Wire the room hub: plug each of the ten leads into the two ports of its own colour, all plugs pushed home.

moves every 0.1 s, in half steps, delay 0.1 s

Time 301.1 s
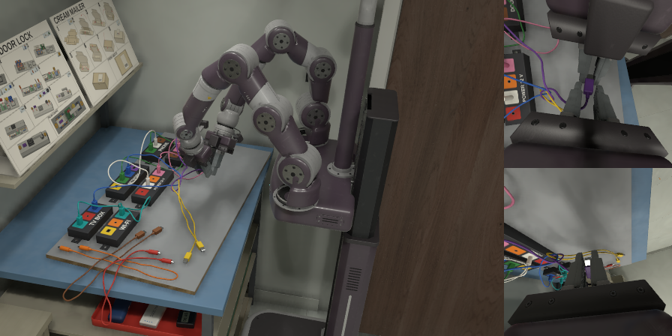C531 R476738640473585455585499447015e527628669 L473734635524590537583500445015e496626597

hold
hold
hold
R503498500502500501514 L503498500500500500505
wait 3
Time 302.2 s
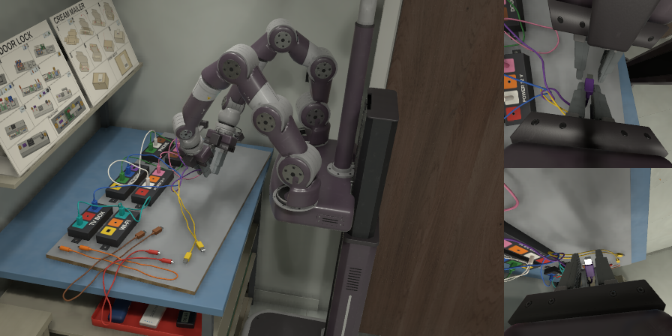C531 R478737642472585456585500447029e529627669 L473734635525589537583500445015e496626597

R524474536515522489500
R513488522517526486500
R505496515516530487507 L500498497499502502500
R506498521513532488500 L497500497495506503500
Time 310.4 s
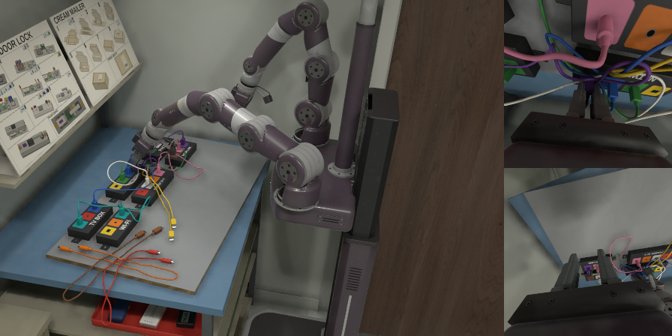C531 R496720702477597507472500404036e550612676 L406752678449584517470500405014e481671629

hold
hold
L504506495498500499510
L504498495500500500509
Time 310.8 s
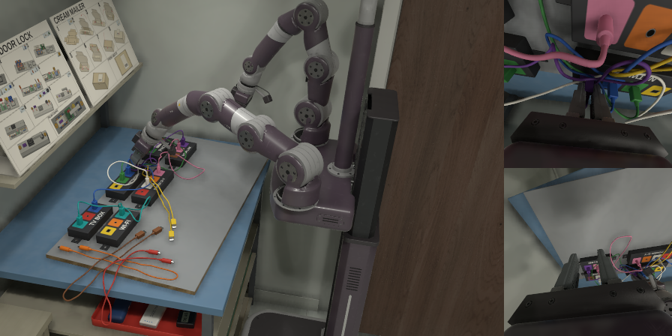C531 R496720702477597507472500404036e550612676 L406752678449584517470500405014e481671629

L508484494
L516466490
L530440489
L541416482
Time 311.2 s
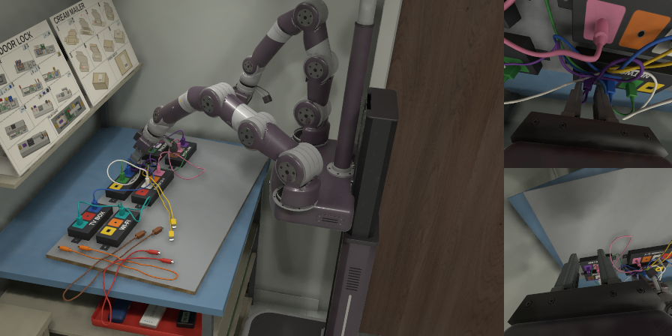C531 R496720702477597507472500404036e550612676 L408748677449584517469500405023e483666628

L547416466499504492500
L548432449500508484512
L548460428498512477500
L551486412496518471500
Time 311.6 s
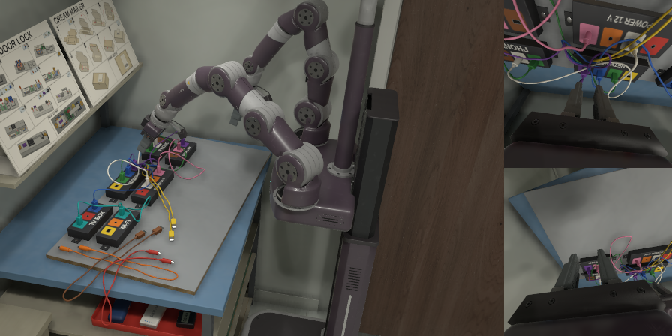C531 R496720702477597507472500404036e550612676 L419732669456588519466503406035e489647622

L551500407496520468500
L548506407496522468500
L547510411495524472500
L546510415495528475500
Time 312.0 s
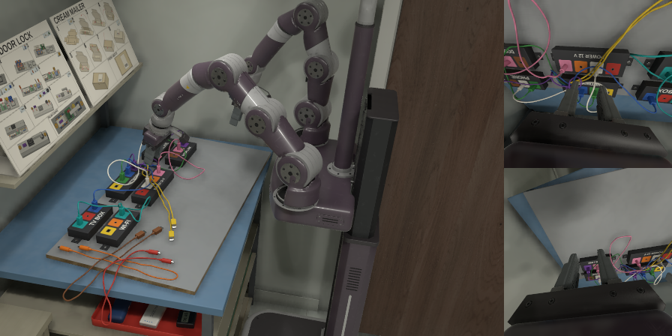C531 R496720702477597507472500404036e550612676 L429733649479596521453509412035e489637609

L542512423495530478500
L537514429497532482500
L533516436496534486500
L529514441496536489500
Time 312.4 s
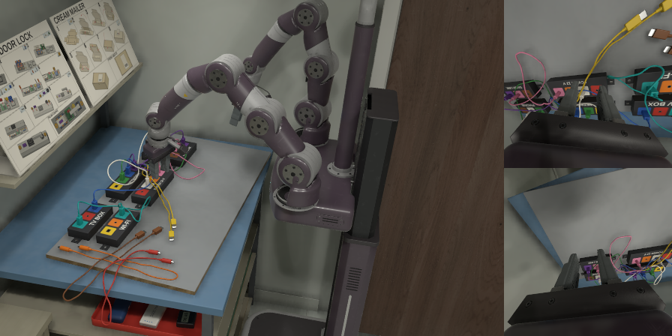C531 R496720702477597507472500404036e550612676 L438736633498598521435515425035e487635601

L528514445498536490500
L527516447498536490500
L527516447496536492500
L527516447496536492500
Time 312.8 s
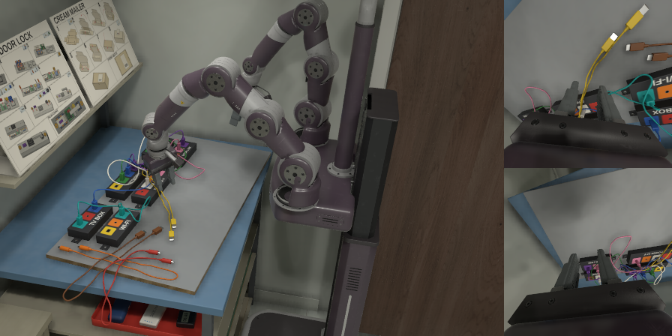C531 R496720702477597507472500404036e550612676 L443739621511598518418519445035e485635596

L527516447495534493500
L525520445495534493500
L524536447495534493500
L523552451495532493500
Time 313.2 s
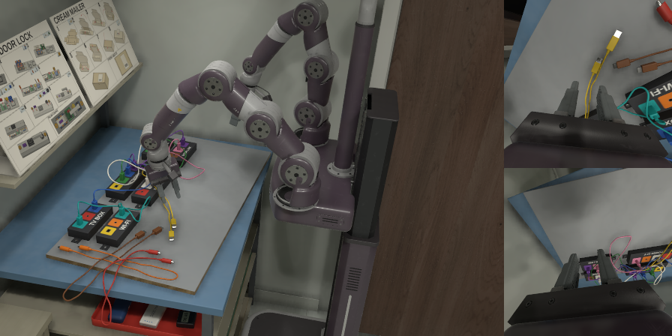C531 R496720702477597507472500404036e550612676 L449744609520597511408523468035e483637592

L516558469495520496500
L508552488
L503530497499502502500
L503510500
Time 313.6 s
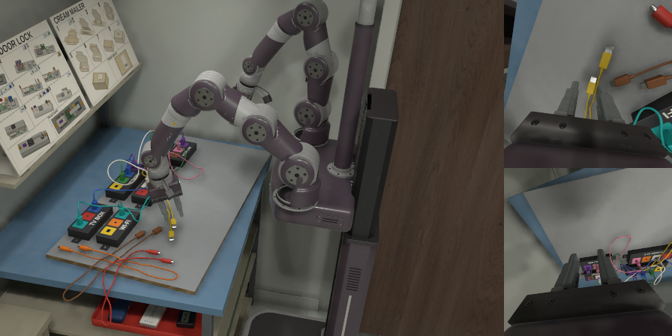C531 R495720702477597507472500404036e550612676 L451756603524597506405525480035e477643591

hold
hold
hold
L500498500
hold
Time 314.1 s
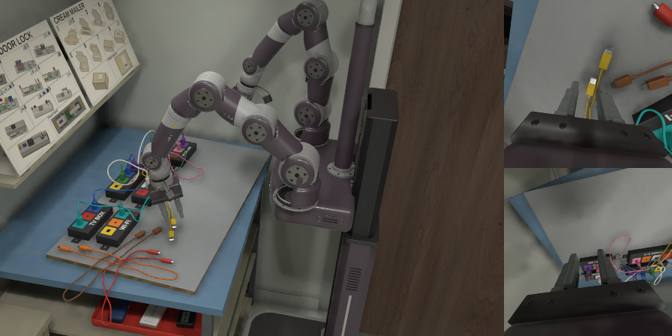C531 R496720702477597507472500404036e550612676 L451757604523597506405524480035e477644591

L502498501
L502498501
hold
hold
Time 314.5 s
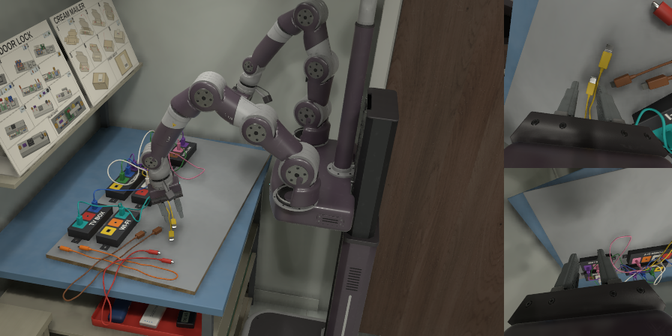C531 R496720702477597507472500404036e550612676 L451757604523597506405524480035e477644591

L502508494496502515489
L503518487492504528500
L504524485491504532500
L503528490494504529500
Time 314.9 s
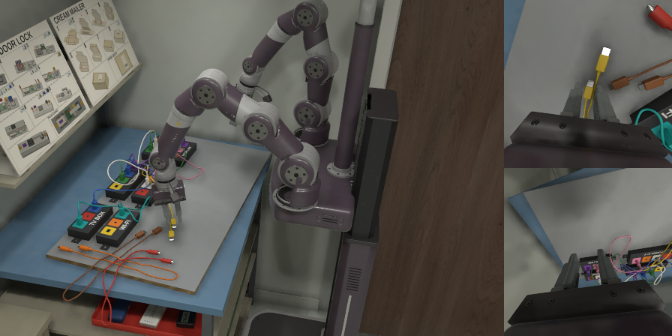C531 R496720702477597507472500404036e550612676 L451760602511599502402511481024e479643592

L504522495497502516500
L501510498
L501504498
hold
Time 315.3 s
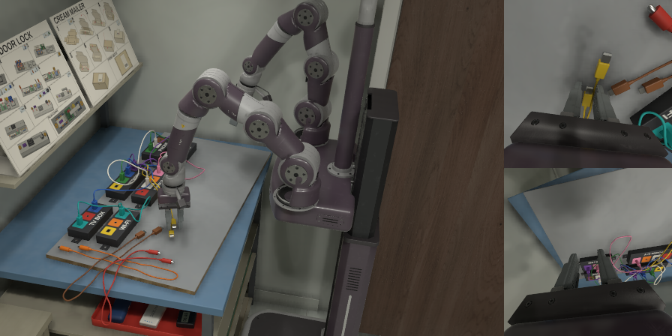C531 R496720702477597507472500404036e550612676 L451764601501600500402500482024e479643594

L503500500500500500476
hold
hold
hold
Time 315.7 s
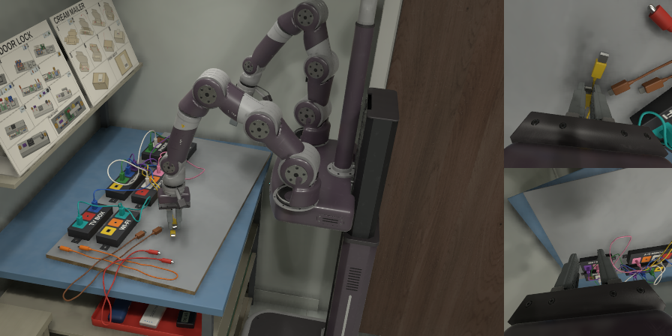C531 R496720702477597507472500404036e550612676 L451764601500600500402500482015e479643594

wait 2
R498498487497514495500 L501480498500500500505
R494498474496528489500 L503456500
R492498469495532488500 L506430508504502501500
R492498469493532489500 L513416522510502501500
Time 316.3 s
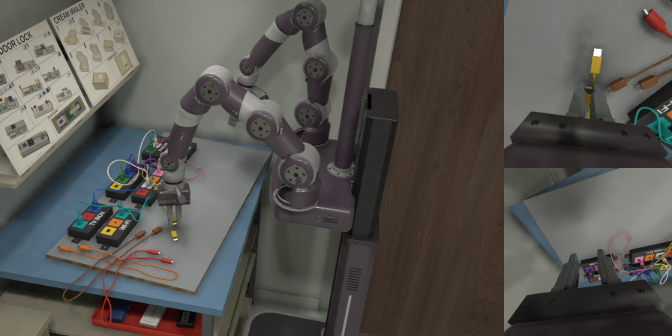C531 R495720699482598508462501408036e548612676 L451759602500600500402500482015e482640593

R492498469492534488500 L526424546517504501500
R490498468491534489500 L537442571526508504500
R490498468489532491500 L541464582531510503500
R489498467489532491500 L544480587534510503500
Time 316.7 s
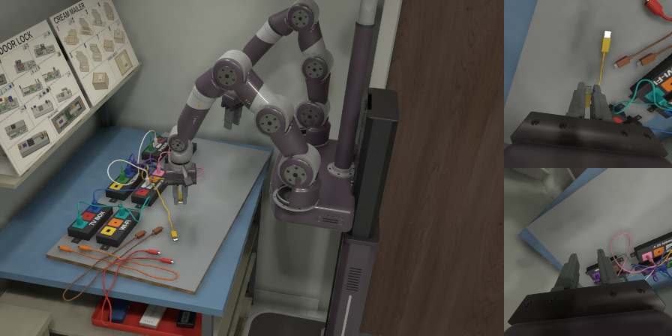C531 R492720693493600506440501420036e543613676 L456744611498599512401499485015e493628593

R489498467489532491500 L544488587534510503500
R489498467489532491500 L547490587536510501500
R489498467488532492500 L547490587536510501500e511506515
R489496467487532494500 L547490587536510501500e506508521
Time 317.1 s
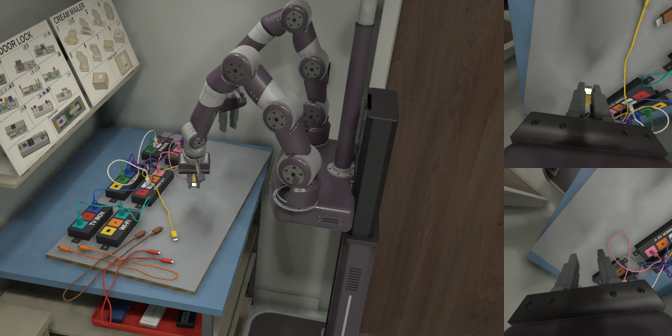C531 R489720686501600500422501438036e538614675 L466741630497593536400500493015e499627596

R489496467487532494500e492502501 L548490586536510501500e509514521
R489498467487532494500 L547490584536510501500
R487496466485532496500 L540490573531508500500
R487496466484532497500 L531490556524506499500
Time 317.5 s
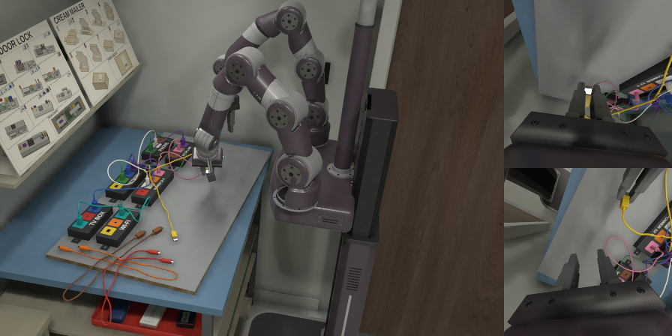C531 R487720678505599490409501459036e534615675 L476739649500582558400500500015e501629601

R487498466484534497500 L520494532514504499500
R486498464486534498500 L508496512
R484500463486532498500 L504498501503502500500
R486506464486530498500
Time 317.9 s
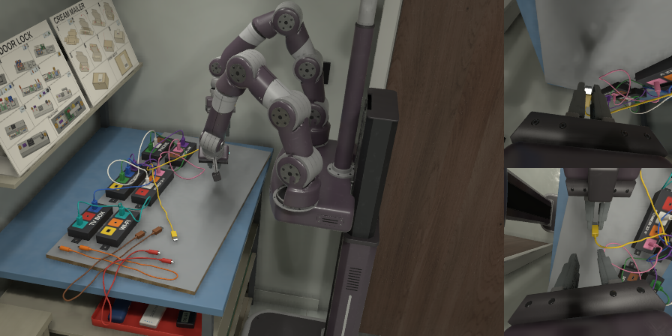C531 R483719671504597478401500484036e532616675 L480738657502575566400500503015e502631603

R490520468489524501500
R494530474493516502500
R499522483
hold
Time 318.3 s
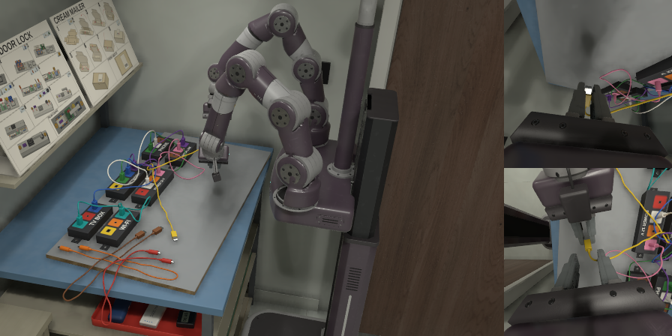C531 R480724664500595470400500503036e528618675 L480738657503574567400500503015e501632603

hold
hold
hold
hold
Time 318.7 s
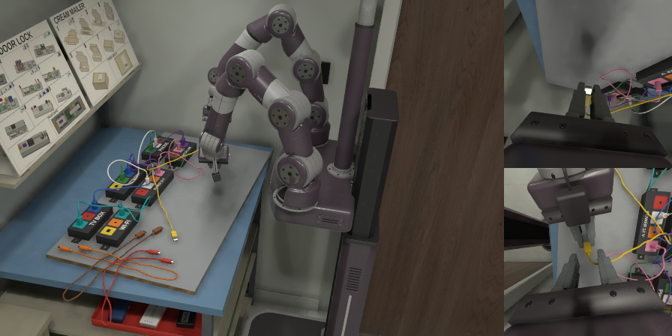C531 R480724663499595470400500503036e528618675 L480738657503574567400500503015e501632603

R502500501
hold
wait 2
R503520500501498498491 L503498500500500500490
R504540498501496498500
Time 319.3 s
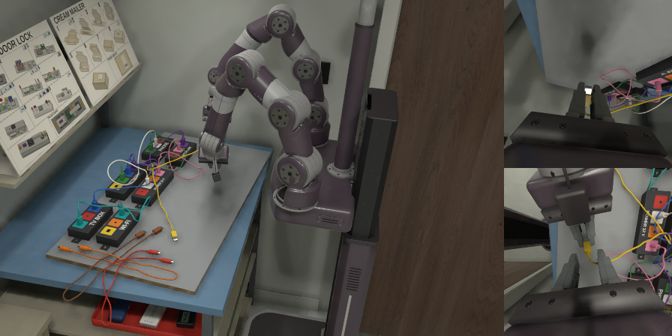C531 R480725663499595470400500503036e528618675 L480738657503574567400500503015e501632603

R501546496501496498500 L501500498
R501542493501498498500
R504528493
R504512495
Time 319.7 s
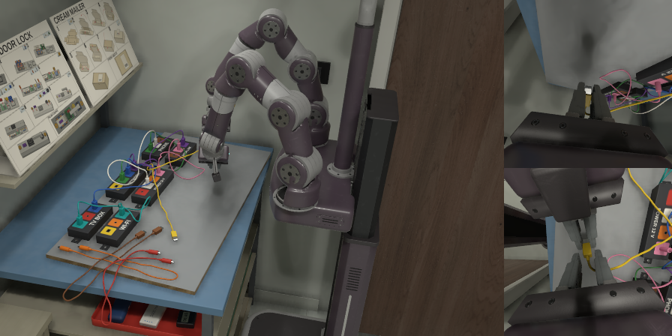C531 R480734663502596470400502500027e520623675 L480738657503574567400500503015e501632603

hold
hold
R501498498500500500473
hold
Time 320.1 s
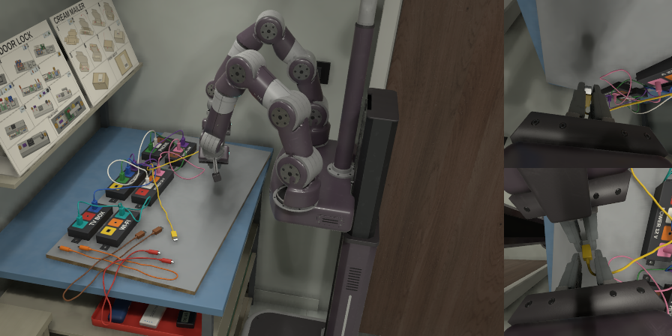C531 R481736662502596471400502500027e519623675 L480738657503574567400500503015e501632603

hold
R503500500
hold
hold
R503498500500500500505 L501498498502500501514
